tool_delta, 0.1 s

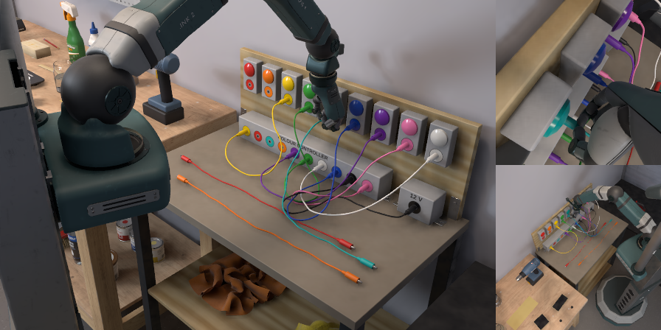R 181 639 1307, -28 78 56, 53 61 -58, 0, tips 16 43 105, 18 58 107, 6 46 63. Base. Camera 1656, 0 51 86, 100 1 0

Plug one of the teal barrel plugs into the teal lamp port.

R509499502500500499500t503508495i501492496m500500500 B500500500
